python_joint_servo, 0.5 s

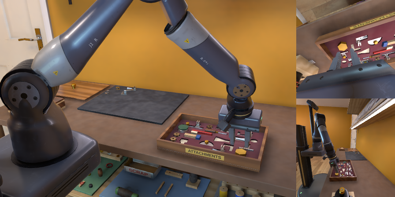R joints 57 57 77 24 38 -74, 403 -432 56, 30 -1 -95, 2 100 0, 30. Torso joints 528. Base. Camera -373 -537 515, 82 43 -38, 44 -89 -6
arm.servo_j([1.000, 1.002, 1.339, 0.412, 0.668, -1.289])
arm.gripper.move(0.030)
torso.move(0.528)
base.move(0.000, 0.000, 0.000)

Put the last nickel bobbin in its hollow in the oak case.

arm.servo_j([0.795, 0.912, 1.512, 0.474, 0.540, -1.199])
arm.gripper.move(0.031)
